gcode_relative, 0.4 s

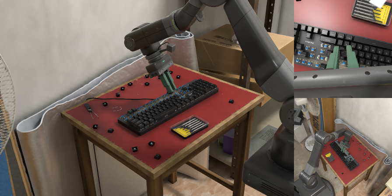R 536 50 88, -47 -12 -88, -25 97 0, 15. Base. Camera -246 918 710, 63 -60 -49, -71 -71 -5

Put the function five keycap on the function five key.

G91 G1 X24.9 Y30.2 Z-2.7 A0.2 B-0.5 C30.4 S12.6
